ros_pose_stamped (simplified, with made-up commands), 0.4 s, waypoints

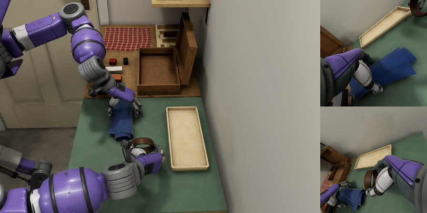R 630 -181 937, -26 89 -38, 93 12 -36, 65, tips 15 10 124, 21 89 126, 4 91 125, -13 85 122. L 554 42 869, -9 3 -100, -99 -9 8, 78, tips 15 0 124, 21 -93 125, 4 -93 125, -12 -93 122. Base. Camera 649 -789 1634, 4 75 -66, 100 -4 2
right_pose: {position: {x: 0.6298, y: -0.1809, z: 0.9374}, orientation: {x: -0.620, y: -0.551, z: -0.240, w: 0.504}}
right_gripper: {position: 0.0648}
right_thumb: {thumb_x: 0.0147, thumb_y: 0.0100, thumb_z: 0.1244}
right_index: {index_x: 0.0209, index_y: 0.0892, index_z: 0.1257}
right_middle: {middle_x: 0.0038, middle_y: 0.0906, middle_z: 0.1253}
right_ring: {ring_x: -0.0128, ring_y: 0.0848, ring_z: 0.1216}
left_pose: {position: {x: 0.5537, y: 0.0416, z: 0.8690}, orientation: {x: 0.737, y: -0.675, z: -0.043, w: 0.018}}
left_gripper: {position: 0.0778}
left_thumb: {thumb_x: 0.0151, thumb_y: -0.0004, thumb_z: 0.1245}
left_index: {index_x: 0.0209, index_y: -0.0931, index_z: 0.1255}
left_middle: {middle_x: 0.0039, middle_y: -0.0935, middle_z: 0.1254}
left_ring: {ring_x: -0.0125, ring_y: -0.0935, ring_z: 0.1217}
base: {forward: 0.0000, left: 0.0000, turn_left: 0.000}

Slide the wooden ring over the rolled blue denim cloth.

right_pose: {position: {x: 0.6298, y: -0.1807, z: 0.9375}, orientation: {x: -0.620, y: -0.551, z: -0.240, w: 0.504}}
right_gripper: {position: 0.0501}
right_thumb: {thumb_x: 0.0151, thumb_y: 0.0256, thumb_z: 0.1229}
right_index: {index_x: 0.0204, index_y: 0.0804, index_z: 0.1258}
right_middle: {middle_x: 0.0041, middle_y: 0.0847, middle_z: 0.1248}
right_ring: {ring_x: -0.0128, ring_y: 0.0846, ring_z: 0.1216}
left_pose: {position: {x: 0.5537, y: 0.0416, z: 0.8671}, orientation: {x: 0.737, y: -0.675, z: -0.043, w: 0.018}}
left_gripper: {position: 0.0532}
left_thumb: {thumb_x: 0.0151, thumb_y: -0.0131, thumb_z: 0.1244}
left_index: {index_x: 0.0209, index_y: -0.0788, index_z: 0.1255}
left_middle: {middle_x: 0.0039, middle_y: -0.0802, middle_z: 0.1250}
left_ring: {ring_x: -0.0125, ring_y: -0.0789, ring_z: 0.1215}
